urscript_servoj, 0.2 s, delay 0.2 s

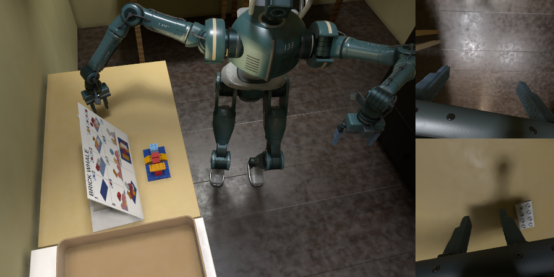R joints 48 112 -103 76 -53 46 -86, 96 -712 64, 0 0 -100, 55 -84 0, 46. L joints 120 46 -104 92 110 -97 44, 477 246 352, 0 0 -100, 0 100 0, 110. Torso joints 354. Base. Camera 1158 -295 1292, -59 5 -81, 2 100 4
servoj([0.8376, 1.9575, -1.8038, 1.3325, -0.9324, 0.8072, -1.5022]) # right
rq_move(149) # right
servoj([2.0868, 0.8077, -1.8229, 1.6022, 1.9259, -1.6878, 0.7705]) # left
rq_move(0) # left
set_torso([0.354])
set_base([0.000, 0.000, 0.0000])

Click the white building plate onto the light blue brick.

servoj([0.9560, 1.6691, -2.0290, 0.7241, -0.6143, 1.0068, -1.9047]) # right
servoj([2.0875, 0.8073, -1.8229, 1.6013, 1.9260, -1.6891, 0.7700]) # left
